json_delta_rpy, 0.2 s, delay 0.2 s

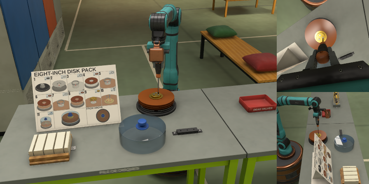R 588 -26 249, 1 0 -100, -3 100 0, 31. Base. Camera 1937 139 814, -87 -18 -47, -18 98 -3

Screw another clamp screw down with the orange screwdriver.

{"arm": {"rotation": {"roll": 0.0, "pitch": -0.5, "yaw": -23.2}, "grip": 0.19}}
